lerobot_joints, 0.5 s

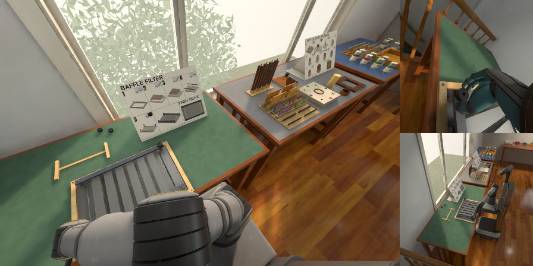R joints -104 25 -38 114 -2 11 27, 244 434 53, 0 0 -100, 67 74 0, 36, tips 12 15 105, 20 63 106, 6 64 106. Torso joints 482. Base. Camera 6 121 650, 56 -33 -76, -51 -86 0
{"j1.pos": -103.7, "j2.pos": 24.9, "j3.pos": -37.5, "j4.pos": 114.4, "j5.pos": -1.6, "j6.pos": 11.2, "j7.pos": 27.0, "grip.pos": 44, "thumb_x.pos": 12.3, "thumb_y.pos": 15.4, "thumb_z.pos": 104.9, "index_x.pos": 20.1, "index_y.pos": 63.5, "index_z.pos": 105.6, "middle_x.pos": 5.7, "middle_y.pos": 63.6, "middle_z.pos": 105.7, "t1.pos": 481.9, "forward.pos": 0.0, "left.pos": 0.0, "turn_left.pos": 0.0}

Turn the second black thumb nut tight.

{"j1.pos": -89.2, "j2.pos": 26.7, "j3.pos": -22.8, "j4.pos": 106.9, "j5.pos": 0.7, "j6.pos": 12.5, "j7.pos": 15.4, "grip.pos": 32, "thumb_x.pos": 12.5, "thumb_y.pos": 15.1, "thumb_z.pos": 104.9, "index_x.pos": 20.1, "index_y.pos": 63.3, "index_z.pos": 105.6, "middle_x.pos": 5.7, "middle_y.pos": 63.0, "middle_z.pos": 105.6, "t1.pos": 481.9, "forward.pos": 0.0, "left.pos": 0.0, "turn_left.pos": 0.0}
